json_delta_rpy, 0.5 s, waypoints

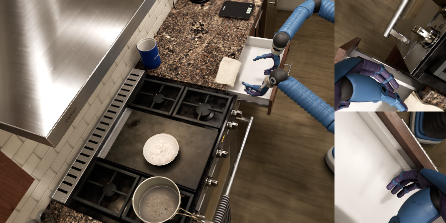R 606 -591 860, 60 -46 -66, -46 47 -75, 93, tips 15 -13 141, 23 95 142, 6 95 142, -11 96 137. L 807 -425 950, 48 -82 -31, 23 -22 95, 31, tips 15 -19 144, 23 -64 142, 6 -64 142, -11 -65 137. Camera 1418 565 2310, -9 -61 -79, -92 36 -17

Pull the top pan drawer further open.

{"right": {"position": {"x": -9.4, "y": 9.2, "z": -0.1}, "rotation": {"roll": 0.0, "pitch": 0.0, "yaw": 0.1}, "grip": 0.82, "thumb": {"thumb_x": 0.0, "thumb_y": 0.1, "thumb_z": 0.0}, "index": {"index_x": 0.0, "index_y": 0.2, "index_z": 0.0}, "middle": {"middle_x": -0.1, "middle_y": 2.6, "middle_z": -0.5}, "ring": {"ring_x": 0.1, "ring_y": -0.6, "ring_z": 0.0}}, "left": {"position": {"x": -0.1, "y": 0.6, "z": 0.5}, "thumb": {"thumb_x": 0.1, "thumb_y": 0.1, "thumb_z": 0.0}, "index": {"index_x": 0.1, "index_y": 0.5, "index_z": 0.1}, "middle": {"middle_x": 0.0, "middle_y": -0.1, "middle_z": 0.0}}}
